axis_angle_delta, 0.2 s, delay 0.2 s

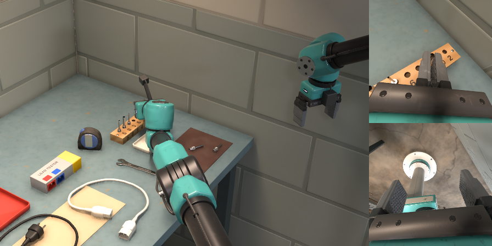R 541 -274 250, 0 0 -100, 0 -100 0, 94. L 1025 13 72, 91 -14 -38, -15 -99 -2, 5. Camera -441 638 1047, 74 -39 -55, -44 -90 4

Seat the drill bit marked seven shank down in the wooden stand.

right position: 0.0 0.0 0.0
left position: 0.4 -0.1 -0.4; rotation: -0.54 -0.80 -0.27 1.3; gripper: 0.0
